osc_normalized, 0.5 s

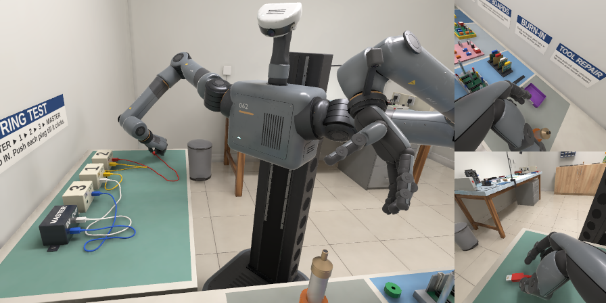R 127 -567 30, -23 -59 -78, -84 53 -15, 13, tips 17 26 124, 25 68 125, 6 44 75, -13 40 67. L 391 374 321, 78 -12 -62, 18 -90 40, 96, tips 17 13 122, 29 -106 123, 6 -107 125, -18 -107 121. Base. Camera 828 446 506, -72 -59 -36, -65 76 5

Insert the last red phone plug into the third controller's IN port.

[-0.005, -0.092, -0.119, 0.004, -0.010, 0.011, 0.96, 0.001, 0.030, 0.000, -0.003, -0.043, 0.001, 0.000, 0.000, 0.000, 0.000, 0.000, 0.000, 0.000, 0.000, 0.000, 0.000, 0.000, 0.000, -1.00, 0.000, 0.000, 0.000, 0.000, 0.000, 0.000, 0.000, 0.000, 0.000, 0.000, 0.000, 0.000, 0.000, 0.000, 0.000]
